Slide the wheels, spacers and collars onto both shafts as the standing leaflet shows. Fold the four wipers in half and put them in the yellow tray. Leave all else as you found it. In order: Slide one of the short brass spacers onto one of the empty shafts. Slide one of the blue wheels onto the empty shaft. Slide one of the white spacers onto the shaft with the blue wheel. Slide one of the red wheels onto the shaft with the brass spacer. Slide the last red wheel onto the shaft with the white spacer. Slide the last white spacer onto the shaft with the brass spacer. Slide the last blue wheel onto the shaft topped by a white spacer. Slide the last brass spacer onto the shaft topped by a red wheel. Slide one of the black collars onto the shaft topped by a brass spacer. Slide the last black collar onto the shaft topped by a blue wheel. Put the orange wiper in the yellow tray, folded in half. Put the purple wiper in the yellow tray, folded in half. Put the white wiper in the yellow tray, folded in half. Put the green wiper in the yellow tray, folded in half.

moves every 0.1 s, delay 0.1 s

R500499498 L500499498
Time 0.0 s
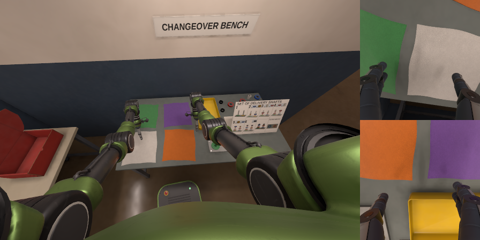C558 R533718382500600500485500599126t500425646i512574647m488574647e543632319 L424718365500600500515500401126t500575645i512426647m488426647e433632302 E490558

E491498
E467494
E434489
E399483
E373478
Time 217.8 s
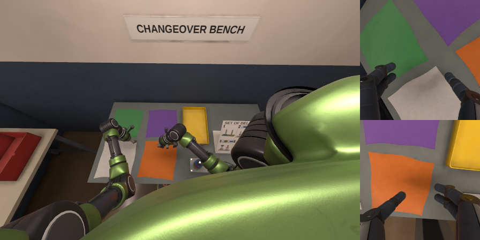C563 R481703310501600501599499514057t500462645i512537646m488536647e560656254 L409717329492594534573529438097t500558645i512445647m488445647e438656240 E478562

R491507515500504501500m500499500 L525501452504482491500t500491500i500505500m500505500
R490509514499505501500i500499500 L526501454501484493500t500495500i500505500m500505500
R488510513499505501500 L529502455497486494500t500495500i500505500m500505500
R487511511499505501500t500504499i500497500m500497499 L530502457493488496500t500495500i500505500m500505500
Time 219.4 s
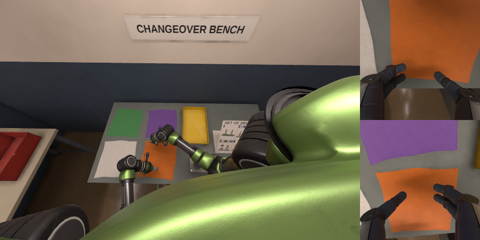C562 R463720318500600500600500492054t500464645i512535646m488535647e549658265 L451722274498600504599503486056t500537645i512464647m488464647e450649190 E478562

R495506499500502500500 L517501485496496498500t500499500i500501500m500501500
R497504499 L510501491
hold
L502500499
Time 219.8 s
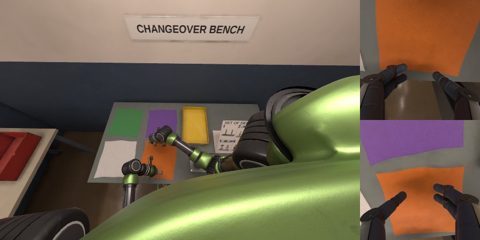C562 R461722318500600500600500490054t500464645i512535646m488535647e548658266 L456722269500600500600500490053t500535645i512465647m488465647e448648187 E478562

hold
hold
R501500500 L500501500
R501506502500501501500 L500506501501501500500
R502513504 L500513503
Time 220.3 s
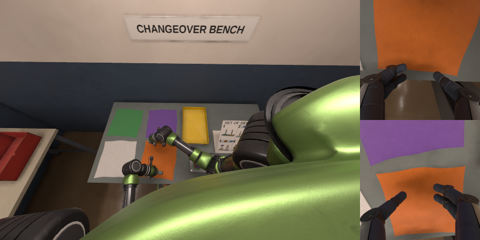C562 R461723318500600500600500490054t500464645i512535646m488535647e548658266 L456723269500600500600500490053t500536645i512465647m488465647e448648187 E478562

R503520506 L500520503
R502523506 L500524504500501500500
R502524505 L500525502
R501523502 L500523501
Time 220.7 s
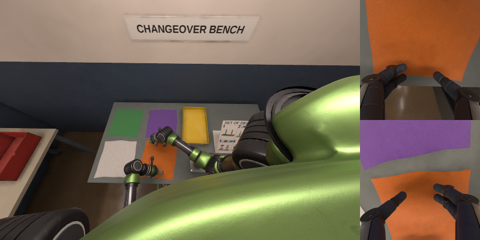C562 R461730320500600500599500489054t500464645i512535646m488535647e546658267 L456730270500600500599500489053t500536645i512465647m488465647e448650190 E478562

R501520501 L500519501
R501515500 L500515500
R501510500 L500511500
R501506499 L501507499
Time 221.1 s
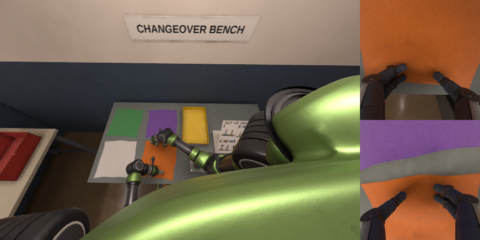C562 R462736321500600500599500490054t500464645i512535646m488535647e545658268 L456736270500600500599500489053t500536645i512465647m488465647e448651192 E478562

R501504499 L501504499
R500503499 L501503499
hold
hold
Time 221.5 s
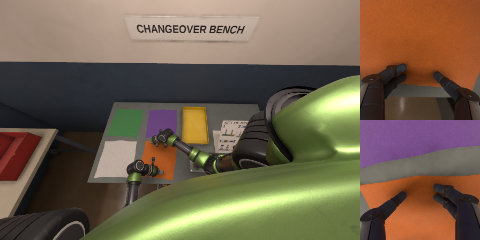C562 R462737321500600500599500489054t500464645i512535646m488535646e545658268 L456737270500600500599500489053t500536645i512465647m488465647e447651192 E478562

hold
Rt500504500i500498500m500497500 Lt500498500i500502500m500502500
R501501500t500511498i500492499m500492499 L500501500t500493499i500505499m500505499
R501502500t500517496i500487498m500487498 Lt500497500i500502500m500502500
Rt500516496i500486498m500486498 Lt500493499i500506499m500506499
R500501499t500493502i500501501m500502501 L501501499500500500500t500503500i500501500m500501500
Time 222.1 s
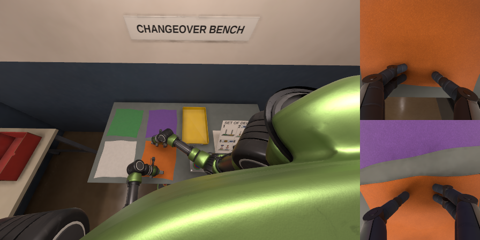C562 R462738321500600500599500489036t500476643i512529645m488529646e545658268 L456737270500600500599500489048t500531645i512467646m488466646e447651192 E478562

Rt500489503i500503502m500505502 Lt500499500i500502500m500502500
Ri500506502 Lt500494500i500505500m500505500
Rm500505501 Lt500489498i500508499m500508499
Rt500499500i500505501m500505501 Lt500490498
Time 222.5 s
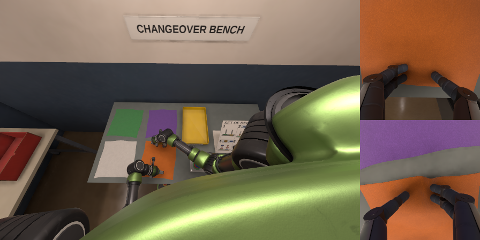C562 R461737321500600500599500489043t500468645i512529646m488528646e545658268 L456737270499600500599501489044t500529645i512469646m488468646e447651192 E478562

Rt500502500i500501501m500502501 Lt500489497i500510498m500511498
Rt500503500i500499500m500498500 Lt500508502i500498501m500501501
Rt500506498i500495499m500495499
Rt500501500i500500501m500501500 L501500500
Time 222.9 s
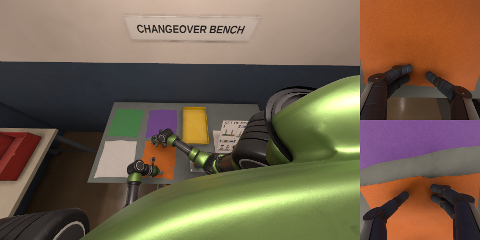C562 R462737321500600500599500489041t500470645i512529646m488528646e545658268 L456738270499600500599501489031t500523644i512476646m488473646e447651192 E478562

Ri500501500 Li500495501
Ri500502501m500503501 Lm500497501
Ri500503501m500503501 Li500496500
R500500500m500503501 L500500500t500503501i500495501
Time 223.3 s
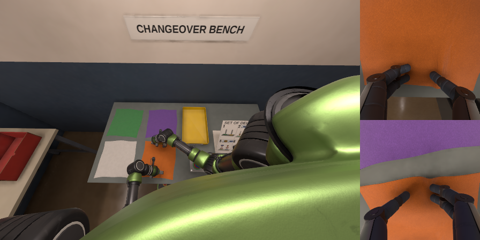C562 R461737321500600500599500489040t500471645i512528646m488528646e545658268 L456737270500600500599500489038t500528645i512473646m488473646e447651192 E478562

Lt500504501
Rm500503501 Lm500496502
Lm500496501
Ri500502500 Lt500504500m500496501
Rm500502500 Lt500503500i500499500m500497501
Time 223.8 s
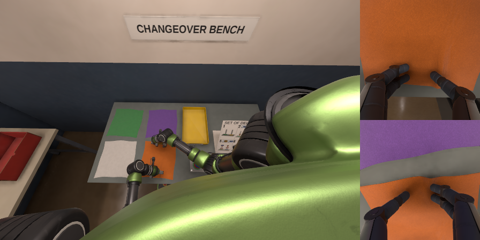C562 R461737321500600500599500489041t500470645i512529647m488529647e545658268 L456737270500600500599500489043t500530646i512470647m488472647e447651192 E478562

R502502499 L500502499t500501500
Rt500505500i500496500m500495500 Lt500495500i500505500m500505500
hold
Rt500505500i500496500 Lt500495500i500505500m500506500
R500502500t500505500i500495500m500495500 L501502499t500495500i500506500m500506500
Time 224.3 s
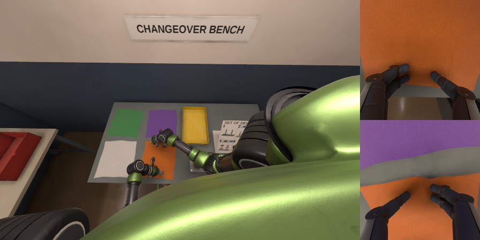C562 R462737321500600500599500489036t500474645i512527646m488527647e545658268 L456737270499600500599501489038t500528646i512471647m488473647e447651192 E478562

Rt500505500m500495500 Lt500495500
Rt500505500i500495500m500495500 Lt500495500i500506500m500501500
Rt500505500m500499500 Lt500495500i500507499m500501499
Rt500505500i500494500 Lt500495500i500507499
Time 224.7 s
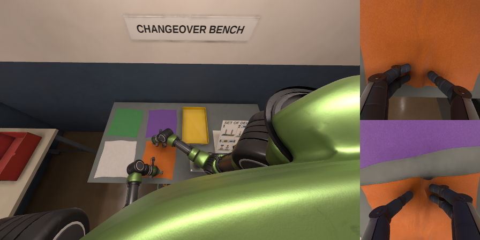C562 R462737321500600500599500489030t500479646i512526647m488526647e544658269 L456737270499600501599501489032t500522646i512473647m488474647e447651192 E478562

Rt500505500i500499500 Lt500495500i500502499
Rt500505500 Lt500495500
Rt500505500 Lt500495500
Rt500506500 Lt500494499i500501499
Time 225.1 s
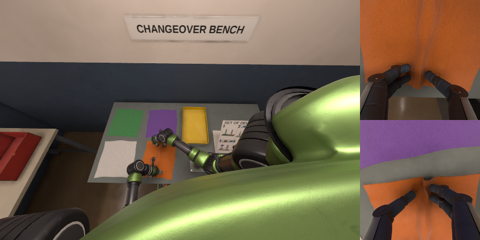C562 R462737321500600500599500489026t500484646i512527647m488527647e544658269 L456737270499600501599501489027t500518646i512473647m488475646e447651192 E478562

Rt500506500i500499500 Lt500494500i500501500
Rt500506500 Lt500494500
Rt500507498i500494499m500495499 Lt500494500
Rt500517491i500484496m500485496 Lt500493499
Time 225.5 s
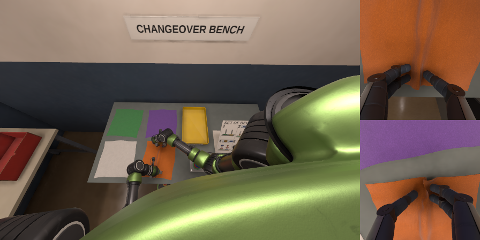C562 R461737321499600500599501489021t500489646i512528647m488526647e544658269 L456737270500600500599500489024t500515647i512474647m488474646e447651192 E478562

Rt500526484i500475492m500477492 L499503500t500492499
Rt500525484i500474491m500476491 Lt500492499
Rt500516490i500482493 Lt500493499
Lt500492499
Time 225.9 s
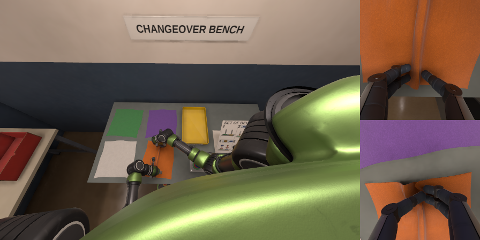C562 R461738321500600500599500489000t500503639i512514644m488515644e544658268 L456737270500600500599500489020t500511647i512474647m488474646e447651192 E478562

Rt500515491m500483494 Lt500492499
Lt500492499
Ri500484494 Lt500492496i500505499m500504499
Rt500516490 Lt500481489i500515496m500514496
Ri500483493 Lt500473482i500523492m500522493
